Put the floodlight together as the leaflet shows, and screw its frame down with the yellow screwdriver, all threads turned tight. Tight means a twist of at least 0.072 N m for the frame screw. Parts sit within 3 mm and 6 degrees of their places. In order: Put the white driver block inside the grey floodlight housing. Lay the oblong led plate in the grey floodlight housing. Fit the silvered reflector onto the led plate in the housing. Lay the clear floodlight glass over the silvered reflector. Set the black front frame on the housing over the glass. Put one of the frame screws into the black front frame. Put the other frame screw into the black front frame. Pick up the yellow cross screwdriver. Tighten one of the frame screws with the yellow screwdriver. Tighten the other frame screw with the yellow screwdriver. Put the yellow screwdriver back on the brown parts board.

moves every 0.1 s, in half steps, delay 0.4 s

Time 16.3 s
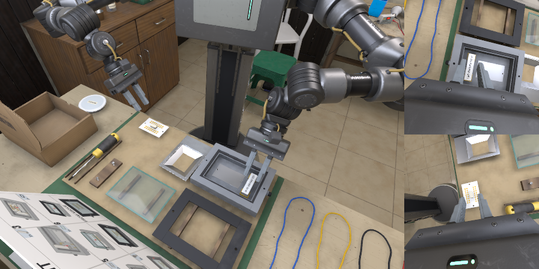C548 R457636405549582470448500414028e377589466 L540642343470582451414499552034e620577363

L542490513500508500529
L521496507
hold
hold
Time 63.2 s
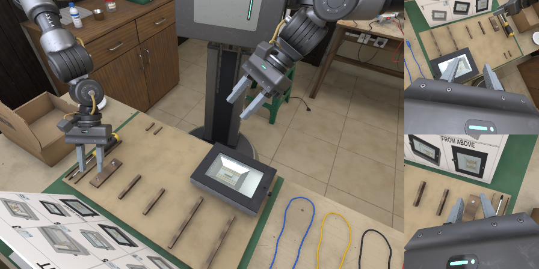C548 R427645347499582442400500502038e392553427 L525597363442578476461499592056e622533365

L536420507501538504500e540490531
L532430506501534504500e528490525
L524446503499526502500e516488517
L516464503500516500500e509488511
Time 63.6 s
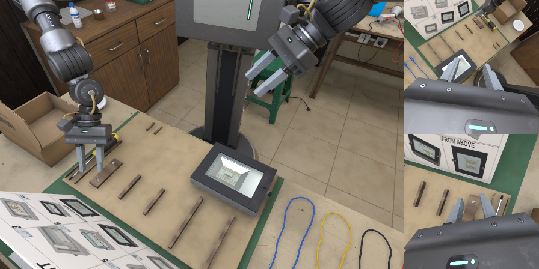C548 R427645348499582442400500502038e392553427 L532580364435576492487500599056e638530374

L508482502500508500500
hold
hold
hold
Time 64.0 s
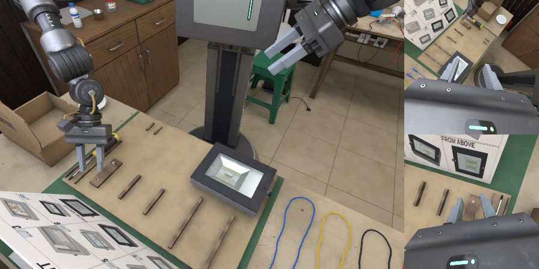C548 R427645348499582442400500502038e392553426 L538567365433574505508500600056e645528380

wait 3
R503512499500500500486e499516504
R503526497e497536501
R503540499
R501544498
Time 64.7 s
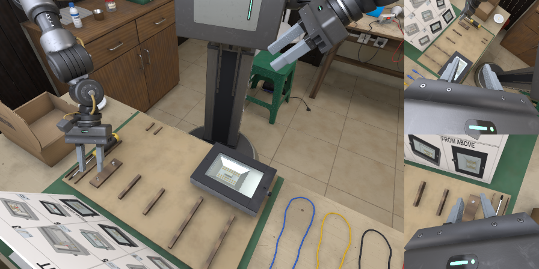C548 R427645348499582442400500502038e392553427 L539566366433574507510500599056e645527381

R503538499
R502530501 L500498500
R500514500
R500506500
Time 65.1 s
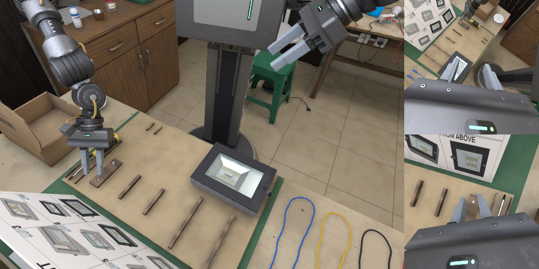C548 R427650347499582442400500502024e392558426 L539566366433574507510500599056e645527381

hold
hold
hold
R500500500500500500476
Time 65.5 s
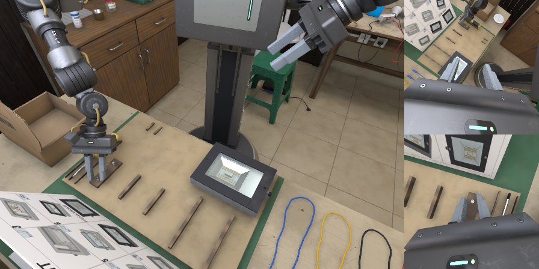C548 R427656347499582442400500502024e393563426 L539566366433574507510500599056e645527381

hold
hold
hold
hold
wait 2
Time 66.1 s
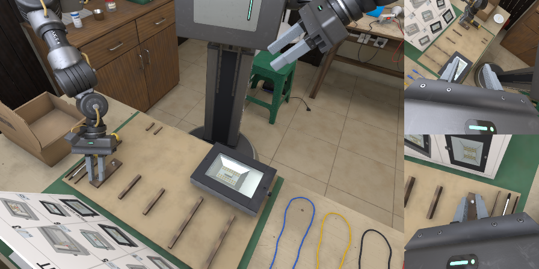C548 R427656347499582442400500502012e393563426 L539566366433574507510500599056e645527381

hold
R500482500
R500460500
R504430499
R513414500500496500500
R545420495500488500500e509446490
R582444492502480501500e527458473
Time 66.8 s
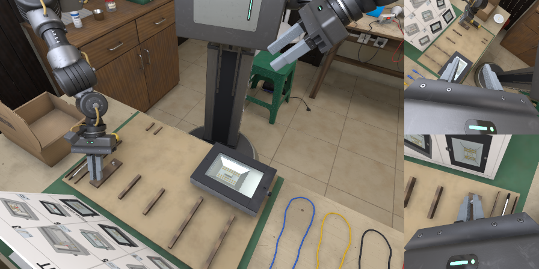C548 R427654347499581442400500502008e393562426 L539566365433574507510500599056e645527381

R610474488502474501500e543478455
R621492488500472500500e549494450
R624500486500470500500e553502450
R623500488500470500500e558504449
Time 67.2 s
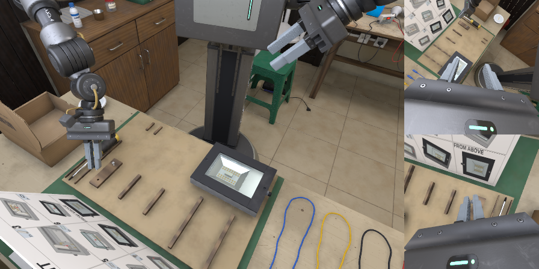C548 R433639346502581442400500497008e392553427 L539565366433574507510500599056e645527381

R623500490501470498500e559502453
R624498491501468498500
R623500490500470500500
R621500488500470500500
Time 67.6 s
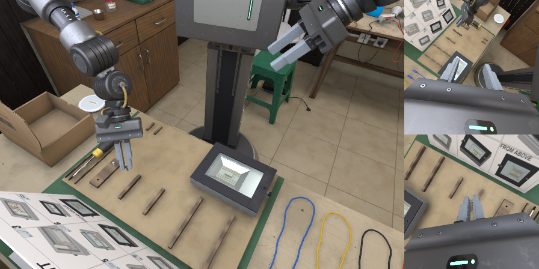C548 R456637344513582444403499477008e402550417 L539566365433574507510500599056e645527381

R621498488500470500500
R621498489500470500500e576500463
R622500492498470499500e583502463
R624500491498470499500
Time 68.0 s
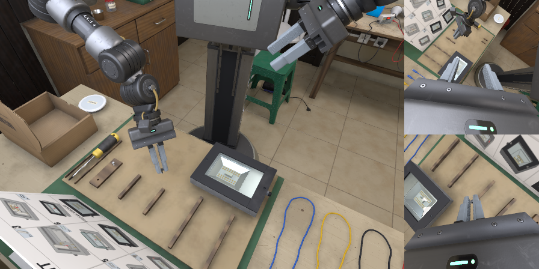C548 R481637342524582448409500458008e414551408 L539566366433574507510500599056e645527381

R624500491501470498500
R623498490501470498500
R620498491500470500500
R620498491500470500500
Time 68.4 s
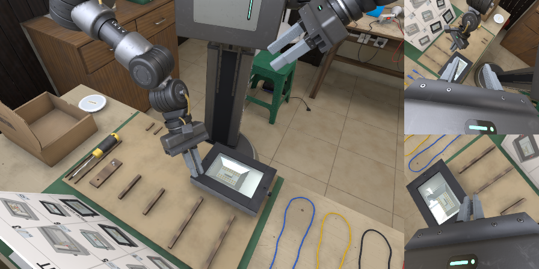C548 R505637340534582454420500440008e430552400 L539566366433574507510500599056e645527381

R619498493500470500500
R611502493498472499500
R581518494498480499500
R549532497500488500500
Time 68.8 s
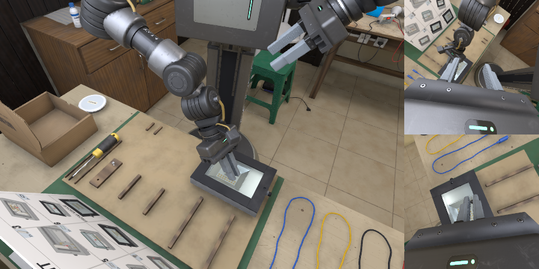C548 R529637338543582462434500425008e448554395 L539566365433574507510500599056e645527381

R519532500
R504522499
hold
hold
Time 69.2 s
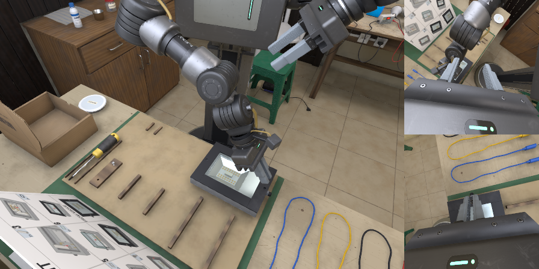C548 R549639337549582470448500415008e467557393 L539566366433574507510500599056e645527381

hold
hold
hold
hold
